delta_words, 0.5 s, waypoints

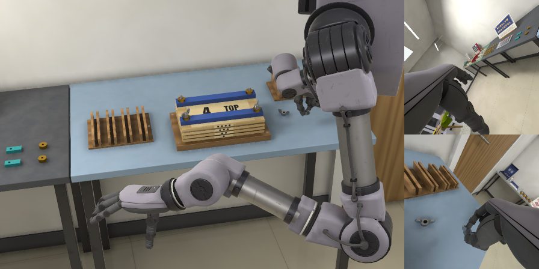R 297 1194 1755, 0 100 -1, 86 0 51, 3, tips 15 34 124, 22 60 125, 5 45 65, -12 42 58, -28 39 52. L -186 954 987, -44 89 -14, 85 36 -38, 96, tips 15 12 123, 26 -105 124, 5 -106 125, -16 -106 122, -40 -102 103. Base. Camera 1264, -2 59 81, 100 3 0

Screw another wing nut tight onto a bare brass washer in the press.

R up 7 near 1 tipaway 0 close 3t501506498i499493498m500500500r500500500l500500500 L right 0 B502498500
